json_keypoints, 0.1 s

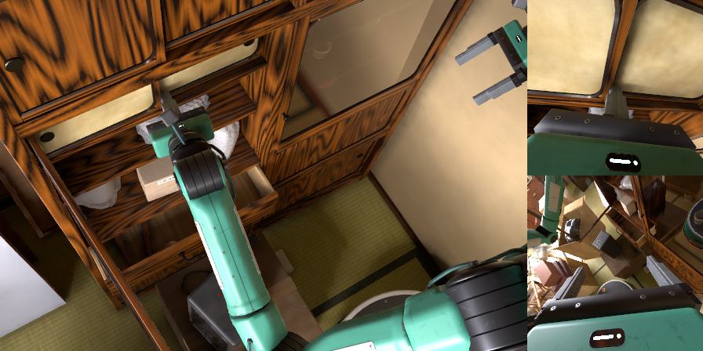R 503 10 637, -3 75 -66, 92 -24 -31, 110. L 636 583 575, 95 7 -31, 10 -99 7, 0. Camera 35 669 1581, 36 -20 -91, -30 -95 9
{"right": {"points": [506.1, -79.4, 717.0, 443.3, 26.2, 657.6, 562.8, -5.4, 617.3]}, "left": {"points": [522.6, 574.9, 612.0, 637.2, 573.4, 575.3, 635.3, 593.2, 573.9]}}

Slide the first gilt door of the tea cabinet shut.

{"right": {"points": [505.9, -79.0, 716.9, 443.2, 26.7, 657.5, 562.7, -5.0, 617.3]}, "left": {"points": [512.1, 565.9, 609.8, 626.8, 564.5, 572.9, 624.8, 584.5, 571.5]}}
